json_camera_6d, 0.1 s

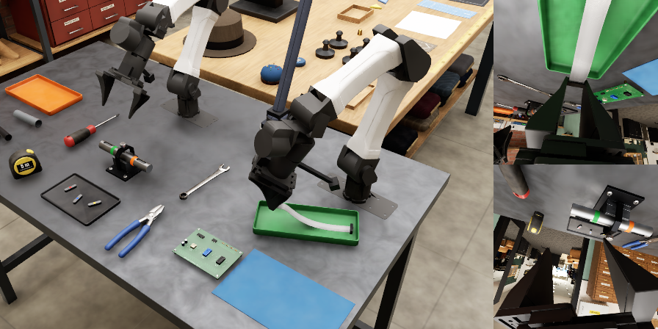R -342 -149 1341, -44 90 3, 90 44 -1, 75. L 63 87 1156, -47 64 61, -16 62 -77, 24. Camera 1704, 0 -79 -62
{"right": {"position": [-0.342, -0.149, 1.341], "rotation": [0.020, -0.018, 1.000, 0.899, 0.438, -0.010], "gripper": 0.075}, "left": {"position": [0.063, 0.087, 1.156], "rotation": [0.867, 0.460, 0.191, -0.157, 0.616, -0.772], "gripper": 0.024}}

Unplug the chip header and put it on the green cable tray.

{"right": {"position": [-0.342, -0.149, 1.341], "rotation": [0.020, -0.018, 1.000, 0.899, 0.438, -0.010], "gripper": 0.075}, "left": {"position": [0.055, 0.099, 1.167], "rotation": [0.868, 0.458, 0.189, -0.158, 0.617, -0.771], "gripper": 0.014}}
